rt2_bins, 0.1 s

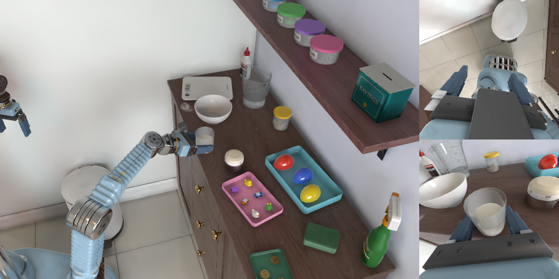R 522 -504 831, 62 -69 -38, -74 -67 0, 67. L 424 203 839, 0 0 -100, 0 -100 0, 94. Camera -472 -723 1804, 71 14 -69, 20 -98 1

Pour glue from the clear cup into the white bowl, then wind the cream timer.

0 128 128 134 128 128 128 97 128 128 128 128 128 128 0
